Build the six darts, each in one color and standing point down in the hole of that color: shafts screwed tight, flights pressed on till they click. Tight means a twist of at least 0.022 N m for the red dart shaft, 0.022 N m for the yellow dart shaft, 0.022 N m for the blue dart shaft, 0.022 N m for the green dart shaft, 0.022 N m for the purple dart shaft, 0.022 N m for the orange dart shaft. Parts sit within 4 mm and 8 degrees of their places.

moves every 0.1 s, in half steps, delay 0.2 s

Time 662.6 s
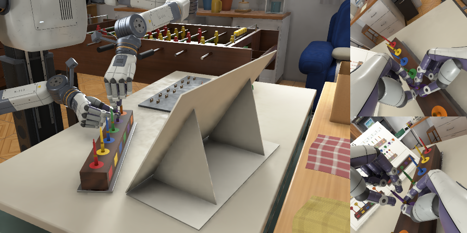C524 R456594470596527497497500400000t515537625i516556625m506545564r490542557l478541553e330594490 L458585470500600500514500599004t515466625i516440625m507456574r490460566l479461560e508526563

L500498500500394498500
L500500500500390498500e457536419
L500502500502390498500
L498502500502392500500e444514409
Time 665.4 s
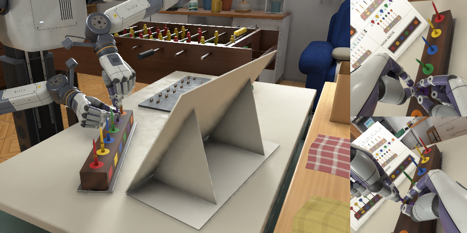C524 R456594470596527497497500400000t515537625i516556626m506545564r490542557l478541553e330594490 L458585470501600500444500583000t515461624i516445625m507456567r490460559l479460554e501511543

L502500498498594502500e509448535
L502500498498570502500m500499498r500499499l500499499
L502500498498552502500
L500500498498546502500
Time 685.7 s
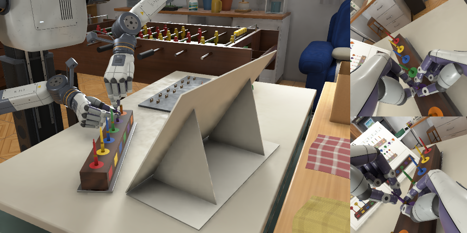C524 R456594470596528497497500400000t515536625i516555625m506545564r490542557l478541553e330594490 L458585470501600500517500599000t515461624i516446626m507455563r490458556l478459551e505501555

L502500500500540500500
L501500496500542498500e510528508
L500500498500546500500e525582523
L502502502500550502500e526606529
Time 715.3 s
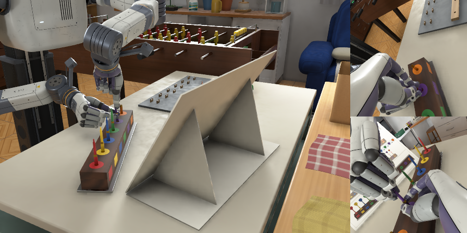C524 R456594470596527497497500400000t515537624i516558626m507546563r490543556l478542551e330594490 L458585469500600500516500401000t516463624i517446625m507457568r490459559l479460554e480525519

Rm499499507r500498507l501498506 Lt500501500i499499500m499499502r500500502l500500502
Rm499500504l500499504 Li500502500l500500501
Rm500498505r500500504l500500503
Rm500499504r500500502l500500502
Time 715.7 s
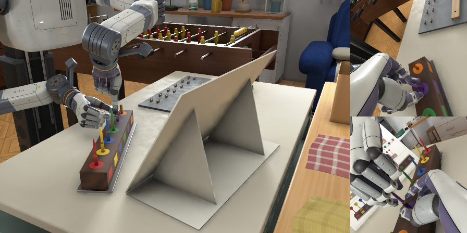C524 R456594470596527497497500400008t515531624i515563626m507544567r490542560l478541554e330594490 L457585469500600499516499401011t515471624i515434625m507457573r490460565l479461559e480525519

Rr500500502
hold
R496498501m500501502l501500501 L500494500
R490496500r500499501 L500486500
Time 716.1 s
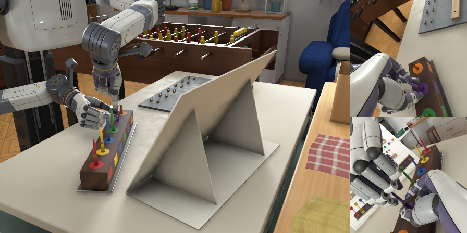C524 R456594470596527497497500400008t515531624i515564626m506542572r490541564l478540557e330594490 L457585469500600499516499401011t515471624i515435625m506456574r490460566l479461560e480525519

R480494500 L500474500e504478501
R472492502l500499501 L500466500
R474494501 L500466500
R482494500 L500476502
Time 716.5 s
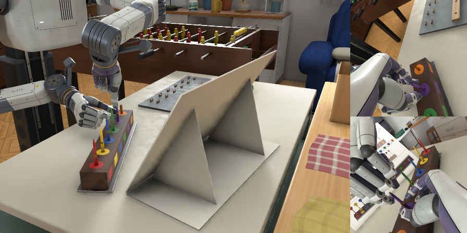C524 R454594470596528497497500400008t515531624i515564626m506543574r490540566l479540559e328594489 L457582469500600499516499401011t515471624i515435625m506456574r490460566l479461560e480523519

R492498500 L500488500
L500496500
R500500500
L500500500
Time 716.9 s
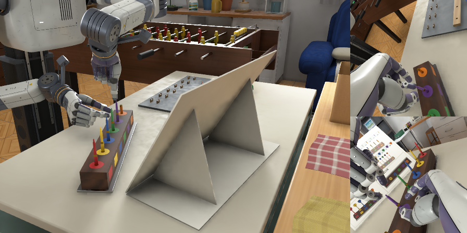C524 R450592470596528497497500400008t515531624i515564626m506544574r490540566l478539559e324592489 L457577469500600499516499401011t515471624i515435625m506456574r490460566l479461560e481520519

hold
R501500506500498500500 L503502505500496500500
R500500512500494500500 L509502512500492500500
R501500524500488500500 L517504525500484500500
R503498536500482500500e489490478 L526506537500476500500e541492539
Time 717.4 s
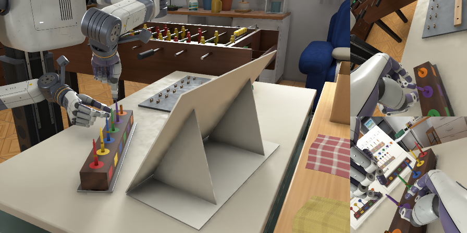C524 R450592471596528498498500400008t515531624i515564626m506544574r490540566l478539559e324592489 L458577470500600499518499402011t515471624i515435625m506456574r490460566l479461560e482520520

R505498544500478500500 L534508548500468500500e551476551
R505500544498476500500 L542508555500464500500e555462560
R501502536498480500500 L543512561500462502500e557474566
R501500524500488500500e496496489 L541510561500462502500
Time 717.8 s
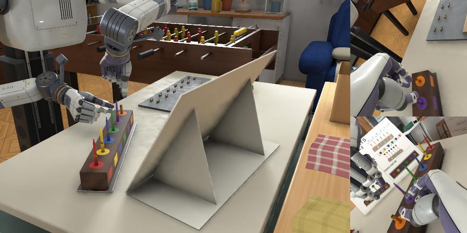C524 R451592479596527510510501401008t515530624i515564626m506544574r490540566l478539559e322591486 L463579478501600499535499406011t515471624i515435625m506456574r490460566l479461560e489518527

R500500512500494500500e497494496 L541510561500460502500
Re498492500 L543508559500460500500
L543512559502462500500
L543510559502462500500
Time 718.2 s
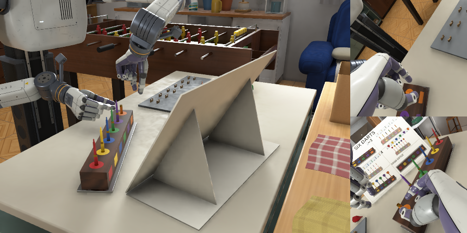C524 R451592484594528518518500402008t515530624i515564626m506544574r490540566l478539559e321590483 L472581491500600499560499420011t515471624i515435625m506456574r490460566l479461560e500514542

L541510559500462502500
L541510561500460502500
L541510559500462500500
L541510559500462500500
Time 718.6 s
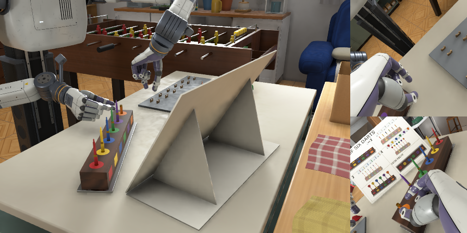C524 R451592483594528518518500402008t515530624i515564626m506544574r490540566l478539559e321590483 L480583501500600500577500437011t515471624i515435625m506456574r490460566l479461560e508516559

L543510559500462500500
L543510561500460500500
L541510559500462500500
L543510559500462500500
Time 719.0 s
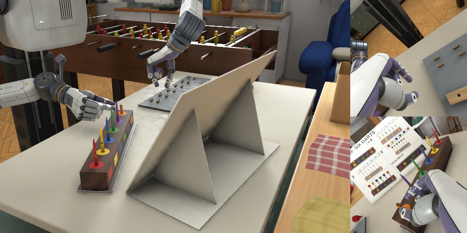C524 R451592483594528518518500402008t515530624i515564626m506544574r490540566l478539559e321590483 L489585515500600500593500464011t515471624i515435625m506456574r490460566l479461560e511517578

L543510559500462500500
L543510561500460500500
L541510561500460500500
L541512559500462500500e482498573
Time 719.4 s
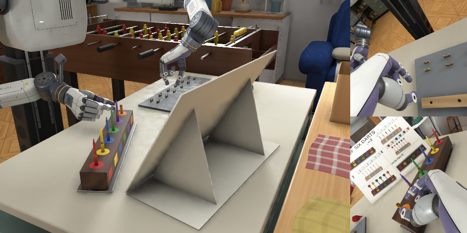C524 R451592483594528518518500402008t515530624i515564626m506544574r490540566l478539559e321590483 L498587528500600500600500491011t515471624i515435625m506456574r490460566l479461560e510519596

L541510559500462500500e480496570
L541510559500462500500e478494564
L541510559500462500500
L543510561500462500500
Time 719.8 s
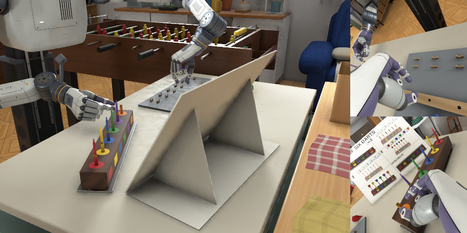C524 R451592483594528518518500402008t515530624i515564626m506544574r490540566l478539559e321590483 L507589540500600500598500519011t515471624i515435625m506456574r490460566l479461560e507518612

L543510559500460500500
L543510561502460500500
L541512561500462500500
L541510559500462500500
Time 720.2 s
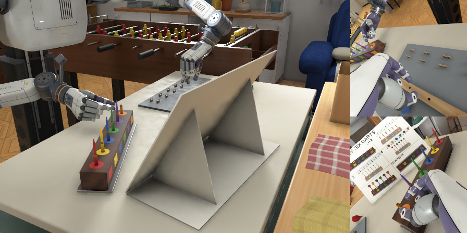C524 R451592483594528518518500402008t515530624i515564626m506544574r490540566l478539559e321590483 L515591552500600500589500546011t515471624i515435625m506456574r490460566l479461560e501518624

L538510555500464500500
L534508546500468500500
L526506536500476500500
L517504523500486498500
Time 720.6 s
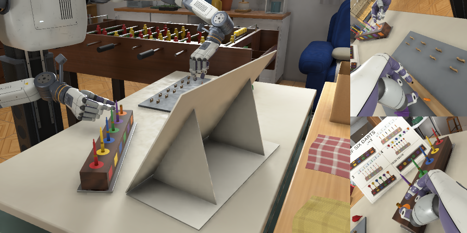C524 R451592483594528518518500402008t515530624i515564626m506544574r490540566l478539559e321590483 L523593564499600500574500567011t515471624i515435625m506456574r490460566l479461560e495518634

L509502512500492498500
hold
hold
hold
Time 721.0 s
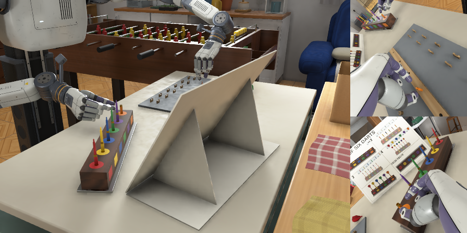C524 R451592483594528518518500402008t515530624i515564626m506544574r490540566l478539559e321590483 L527594569500600500567500575011t515471624i515435625m506456574r490460566l479461560e493517637

L500506498
L499516496502502500500
L500526498
L500532498502500502500
L498530500
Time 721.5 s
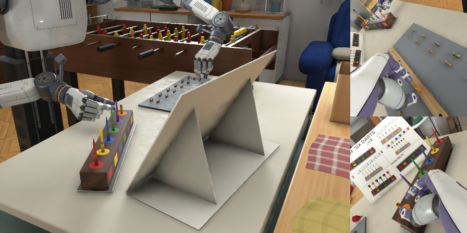C524 R451592483594528518518500402008t515530624i515564626m506544574r490540566l478539559e321590483 L526595568500600500567500574011t515471624i515435625m506456574r490460566l479461560e493518637

L500522500500500500500
L500514500
L500508500
hold
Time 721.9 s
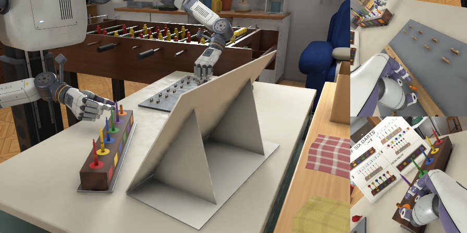C524 R451592483594528518518500402008t515530624i515564626m506544574r490540566l478539559e321590483 L526601568500600501567499574011t515471624i515435625m506456574r490460566l479461560e494519635

hold
L500500500
hold
Lt500496500i500505500
hold
Lt500496500i500506500
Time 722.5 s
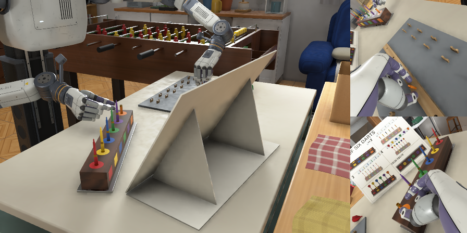C524 R451592483594528518518500402008t515530624i515564626m506544574r490540566l478539559e321590483 L526602568500600501567499574011t515471624i515435625m506456574r490460566l479461560e494520635

Lt500496500i501506500
Lt500496500i501506500
Li501506500
Lt500496500i501506499
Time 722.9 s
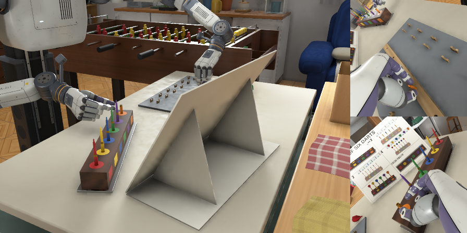C524 R451592483594528518518500402008t515530624i515564626m506544574r490540566l478539559e321590483 L526602568500600501567499574002t515466624i516442626m506456574r490460566l479461560e494520635

Lt500496500
Lt500498499i500503499
Lt501494498i501506498m501500498r500500498l500500498
Lt501493497i501508497m501500497r500500497l501500497
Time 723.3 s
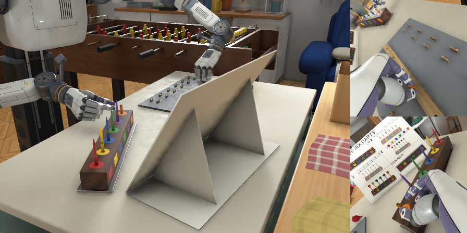C524 R451592483594528518518500402008t515530624i515564626m506544574r490540566l478539559e321590483 L526602568500600501567499574000t515464625i517447626m506456574r490460566l479461560e494520635

L500496500t501493498
L500492500m500500497r500500497l501499497
L500480500i501507498m500500497r500500497
L500472500m500500497l500500498
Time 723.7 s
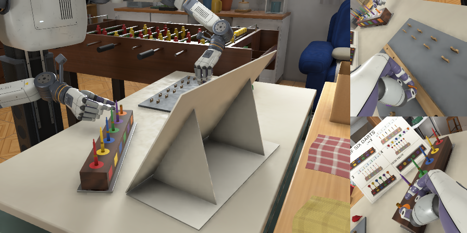C524 R451592483594528518518500402008t515530624i515564626m506544574r490540566l478539559e321590483 L526602568500600501567499574000t515463624i516447625m507456572r490460563l479461557e494520635

L500470500m500500497r500500497l500500498
L500476500
L500486500m500500497r500499498l500499498
hold
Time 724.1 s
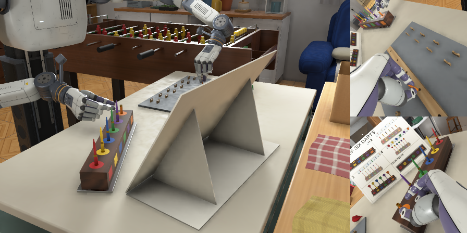C524 R451592483594528518518500402008t515530624i515564626m506544574r490540566l478539559e321590483 L526597568500600501567499574000t515463624i516447626m507456568r490460560l479460554e493518636

hold
Lm500499498r499499499l500499499
L500500498
L494498493500496500500
L489498488500490500500
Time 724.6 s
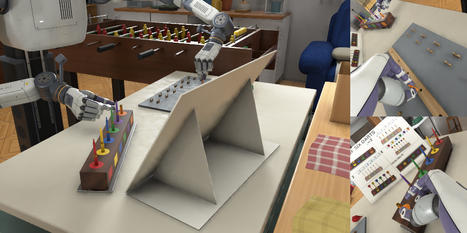C524 R451592483594528518518500402008t515530624i515564626m506544574r490540566l478539559e321590483 L526595568500600501567499574000t515463624i516447626m507456565r490458558l478459552e493518637

L481496477500482500500
L473494467500476500500
L462492455500468500500
L457492450498462500500
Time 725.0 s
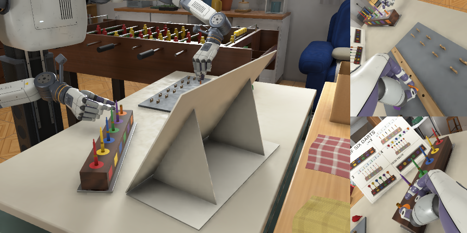C524 R451592483594528518518500402008t515530624i515564626m506544574r490540566l478539559e321590483 L524595565500600501560499580000t515464624i516447626m507455564r490458558l478459552e492518638

L457492448498460500500
L457492448500462500500
L456492446500462500500
L457494448500462500500
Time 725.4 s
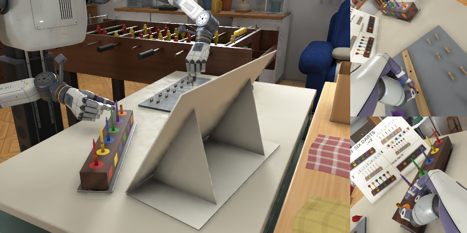C524 R451592483594528518518500402008t515530624i515564626m506544574r490540566l478539559e321590483 L515593554499600501537499593000t515463624i516447626m507455564r490458558l478459552e490517641

L457494448500460500500
L455492448498460500500e510496490
L454490446498460500500e515496485
L457490448500462498500e521500473
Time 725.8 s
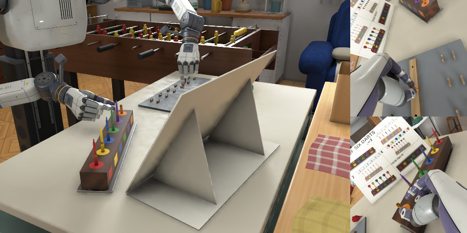C524 R451592483594528518518500402008t515530624i515564626m506544574r490540566l478539559e321590483 L506592543499600501511499599000t515463624i516447626m507455564r490458558l478459552e490517641

L456492446500460500500
L457492448498460500500
L456492446498460500500
L456492446500460500500
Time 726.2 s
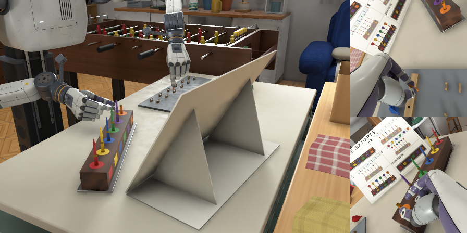C524 R451592483594528517518500402008t515530624i515564626m506544574r490540566l478539559e321590483 L497590532499600501483499599000t515463624i516447626m507455564r490458558l478459552e494517636

L458492445500460500500
L458492445500460498500
L456492446500460498500
L456492446500460500500e534530389
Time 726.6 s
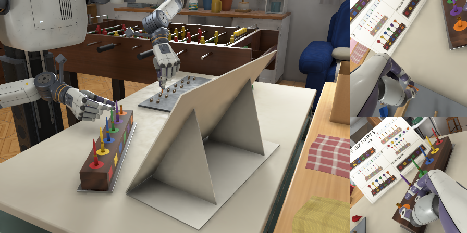C524 R451592483594528517518500402008t515530624i515564626m506544574r490540566l478539559e321590483 L488589521499600500457499590000t515463624i516447626m507455564r490458558l478459552e501521623

L456492446500460500500e528528378
R500500500 L457492448500460500500e519526374
L455492448500460500500
L457492448500462500500
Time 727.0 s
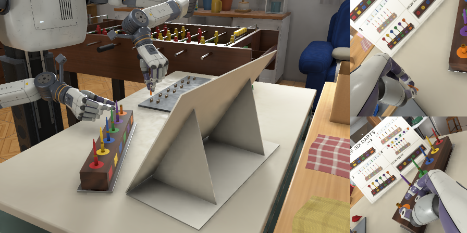C524 R451592483594528517518500402008t515530624i515564626m506544574r490540566l478539559e321590483 L479587510500600500433500574000t515463624i516447626m507455564r490458558l478459552e508527601

L457492448502462498500
L456492446502462498500e478524372
L454494446502462500500e472502373
L456492446500462500500e469482380
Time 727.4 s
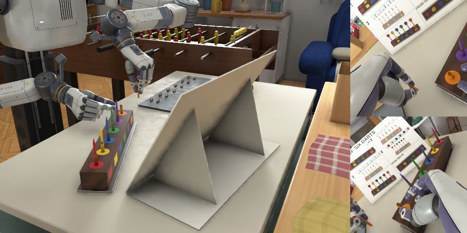C524 R451592484594528517518500402008t515530624i515564626m506544574r490540566l478539559e321590483 L470585499500600500415500553000t515463624i516447626m507455564r490458558l478459552e508534575

R500500500 L462492453500464500500e466474395
L467494460500470500500e466476413
L475496470500478500500e475478440
L484498483500486500500e482488463
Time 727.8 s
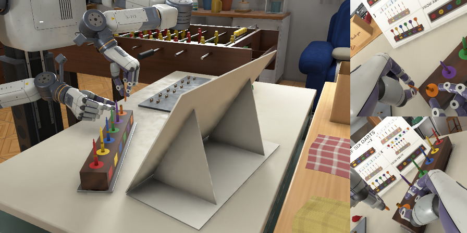C524 R451592483595528517518500402008t515530624i515564626m506544574r490540566l478539559e321590484 L461584489500600500404500529000t515463624i516447626m507455564r490458558l478459552e502532551

L494498491e492492483
hold
hold
hold
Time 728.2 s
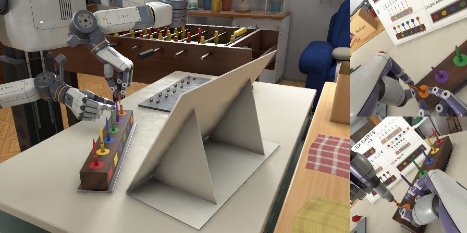C524 R451592484594528517518500402008t515530624i515564626m506544574r490540566l478539559e321590483 L458583485500600499402500521000t515463624i516447626m507455564r490458558l478459552e498529542

hold
R504502501i500498500 Le500492498
R511504502502498500500i500499500 L502502502e502482498
R517504503 L504506499e502482498
R519506502 L504506499e499484496
R519506504 L500506502e499486496
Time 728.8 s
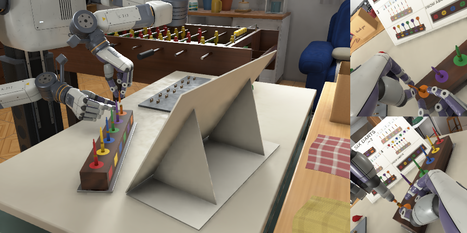C524 R452593484594527518519500402008t515530624i515562626m506544574r490540566l478539559e322590483 L459583485500600500402500521000t515463624i516447626m507455564r490458558l478459552e498527541

R519506504 L498506502e499482494
R515504503 Le499482494
R511502502 L498502500e499482494
hold
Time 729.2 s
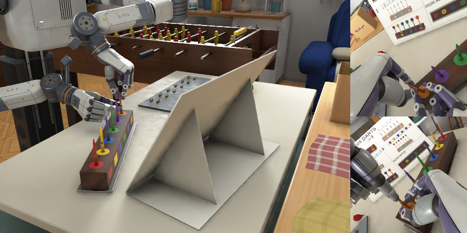C524 R456594485594527519519500402008t515530624i515563626m506544574r490540566l478539559e326592484 L459585485500600500402500521000t515464624i516447626m507455564r490458558l478459552e499524541

hold
hold
Rt500504500i501494500
hold
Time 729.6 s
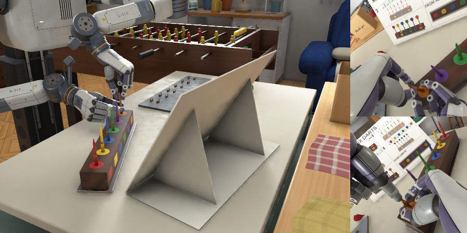C524 R457594485594527519519500402008t515530624i515563626m506544574r490540566l478539559e327593485 L459585485500600499402500521000t515464624i516447626m507455564r490458558l478459552e498522540

Rt500504500i501494500
Rt500504500i501494500
Rt500504500i500494500
Rt500504500
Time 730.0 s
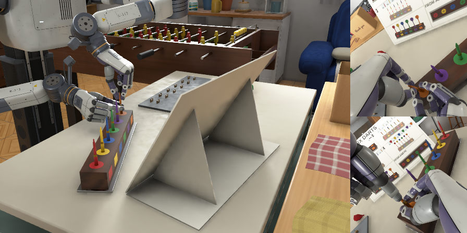C524 R457594485594527519519500402001t515534624i516557626m506544574r490540566l478539559e327593484 L459585485500600500402500521000t515464624i516447626m507455564r490458558l478459552e498522540

Rt500502499i500495498
Rt501506498i502491497m500500497r500501498l501501498
Rr500500497
Rt501508498i502490497m500500497l501501497
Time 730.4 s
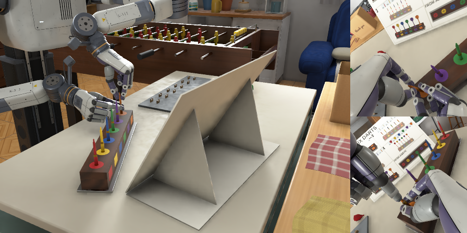C524 R457594485594527519519500402000t515536625i516555626m506544574r490540566l478539559e327593484 L459585486500600500402500521000t515464624i516447626m507455564r490458558l478459552e498522540

Rt500508498i501491497m500500497r500500497
Rm500500497r500500497l500500498
Rm500500497l500500498
Rm500500497r500500497l500500498
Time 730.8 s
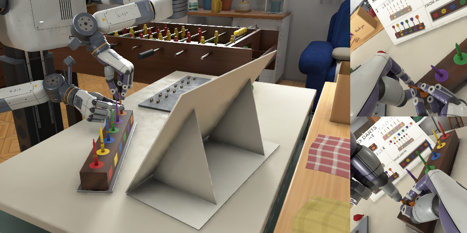C524 R457594485594527519519500402000t515536624i517554626m506544571r490540563l479540557e327593484 L459585486500600500402500521000t515464624i516448626m507455564r490458558l478459552e498522540

hold
Rm500500497r500501498l500501498
L502502500502524500500
L502502498502568500500e530466545
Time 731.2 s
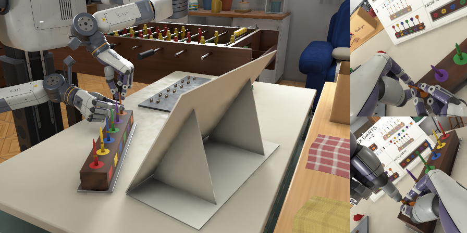C524 R457594485594527519519500402000t515536624i516554626m506544567r490540560l479540554e327593484 L459585486500600500402500521000t515464624i516448626m507455564r490458558l478459552e498522540

Rm500501499r500501499 L502500500500602500500
L502500500500612500500e543452591
L502500500500614500500
L500500498500616502500e530454596
